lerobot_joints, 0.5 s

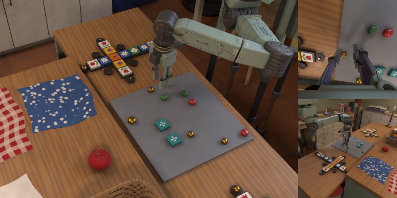R joints -56 101 75 117 73 98 121, 636 -36 63, 0 -1 -100, 9 100 -1, 34. Torso joints 553. Camera 1446 625 1054, -52 -45 -73, -70 72 5
{"j1.pos": -55.7, "j2.pos": 100.9, "j3.pos": 74.8, "j4.pos": 117.4, "j5.pos": 73.1, "j6.pos": 97.8, "j7.pos": 120.8, "grip.pos": 28, "t1.pos": 552.5}

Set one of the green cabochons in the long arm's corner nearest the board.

{"j1.pos": -59.6, "j2.pos": 99.2, "j3.pos": 76.5, "j4.pos": 115.2, "j5.pos": 75.8, "j6.pos": 98.3, "j7.pos": 125.9, "grip.pos": 28, "t1.pos": 552.6}
